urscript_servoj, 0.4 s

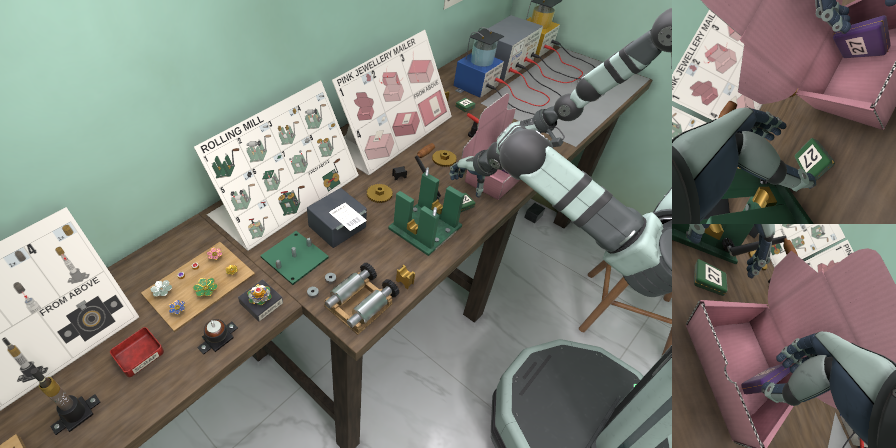R joints 139 1 -2 113 -14 13 -23, 537 -168 86, 6 -3 -100, 93 37 4, 34, tips 13 16 104, 18 62 105, 3 63 105, -10 64 102. L joints 117 12 51 98 39 12 -24, 553 23 75, 0 0 -100, -95 33 0, 72, tips 13 3 104, 18 -82 105, 3 -82 105, -10 -82 102. Torso joints 678. Base. Camera 81 990 996, 50 -48 -72, -71 -70 -2
servoj([2.4203, 0.0098, -0.0360, 1.9805, -0.2375, 0.2212, -0.4007]) # right
rq_move(148) # right
set_thumb([0.013, 0.016, 0.104]) # right
set_index([0.018, 0.062, 0.105]) # right
set_middle([0.003, 0.063, 0.105]) # right
set_ring([-0.010, 0.064, 0.102]) # right
servoj([2.0414, 0.2175, 0.8932, 1.7156, 0.6771, 0.2171, -0.4198]) # left
rq_move(27) # left
set_thumb([0.013, 0.003, 0.104]) # left
set_index([0.018, -0.082, 0.105]) # left
set_middle([0.003, -0.082, 0.105]) # left
set_ring([-0.010, -0.082, 0.102]) # left
set_torso([0.678])
set_base([0.000, 0.000, 0.0000])

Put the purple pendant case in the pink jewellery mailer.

servoj([2.3920, 0.0947, -0.1129, 1.9214, -0.4485, 0.0998, -0.7840]) # right
rq_move(141) # right
set_thumb([0.012, 0.015, 0.104]) # right
set_index([0.018, 0.064, 0.105]) # right
rq_move(29) # left
set_index([0.018, -0.081, 0.105]) # left
set_base([0.000, 0.000, -0.0002])
